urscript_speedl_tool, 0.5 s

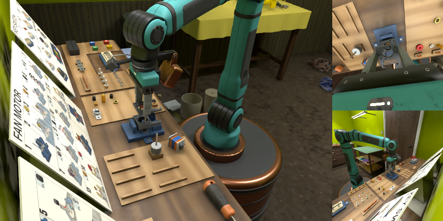R -37 468 694, 0 100 0, -41 0 91, 57. Camera 565, 4 57 82, 100 -7 0

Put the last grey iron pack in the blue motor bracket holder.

speedl(in_tool([-0.001, 0.002, 0.012, 0.00, 0.00, -0.02]), a=5)
rq_move(149)
